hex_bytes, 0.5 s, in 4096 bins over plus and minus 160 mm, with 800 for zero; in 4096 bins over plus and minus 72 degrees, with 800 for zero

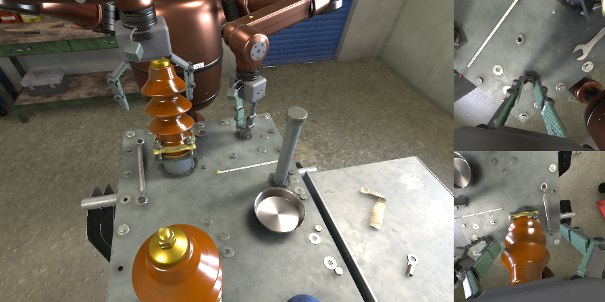R -162 367 500, 0 100 0, -95 0 -30, 138. L 59 549 624, 0 100 0, -68 0 74, 28. Camera 594, 0 73 68, 100 -1 0

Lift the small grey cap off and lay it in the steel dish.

8008008008008008000008028047EF7FB7F346AFF2
